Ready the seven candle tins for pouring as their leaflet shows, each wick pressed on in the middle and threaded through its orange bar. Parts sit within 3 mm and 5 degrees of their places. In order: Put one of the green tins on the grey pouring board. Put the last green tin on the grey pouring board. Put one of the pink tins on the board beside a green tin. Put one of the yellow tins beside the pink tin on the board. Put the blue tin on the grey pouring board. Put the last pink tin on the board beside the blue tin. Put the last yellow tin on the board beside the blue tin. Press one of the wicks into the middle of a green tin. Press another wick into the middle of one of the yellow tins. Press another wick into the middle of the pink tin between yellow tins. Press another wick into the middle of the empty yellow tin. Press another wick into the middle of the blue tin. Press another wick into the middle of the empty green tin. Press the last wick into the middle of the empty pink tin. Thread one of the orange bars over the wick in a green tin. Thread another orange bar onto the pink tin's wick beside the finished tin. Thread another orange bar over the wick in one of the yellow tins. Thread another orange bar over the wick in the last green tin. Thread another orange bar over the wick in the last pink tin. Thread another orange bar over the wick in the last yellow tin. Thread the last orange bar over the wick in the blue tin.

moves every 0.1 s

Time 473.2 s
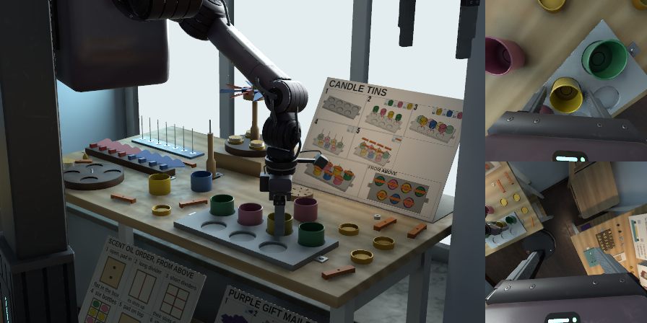C518 R571547521500600500549500413110e500469494 L521662626500600500494500400075e476551668

hold
hold
L498489500
L498478501
L497469504500498500500
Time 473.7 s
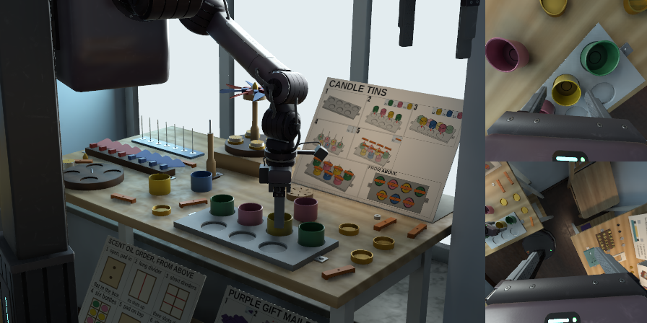C518 R571547521500600500549500413110e500469493 L520656627500600500495500400075e476549670

L494464508500497500500
L487463519500496500500
L480467529500494500500
L475476537500494500500
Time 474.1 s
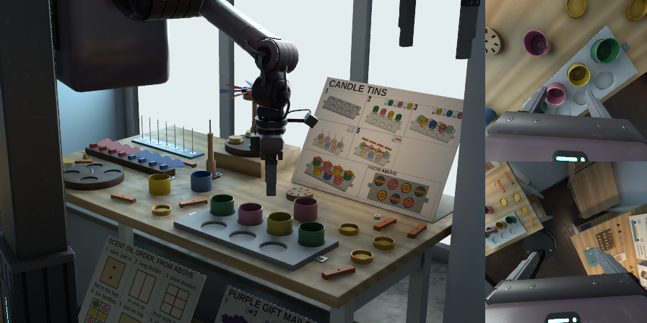C518 R571547521500600500549500413110e500469493 L514641636500600500503500400075e470540682

L472484541500495500500
L471490543500495501500e468486530
L472493544500494501500
L472495544500494500500
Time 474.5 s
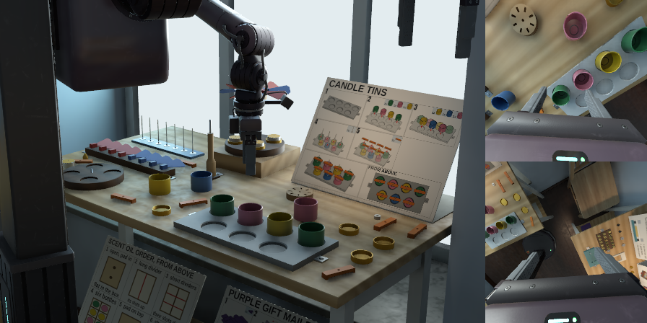C518 R571547521500600500549500413110e500469494 L503637653500600500510500400075e454534697

L472497545500494500500
L471500545500494500500
L471502545500495500500
L472505545500495500500
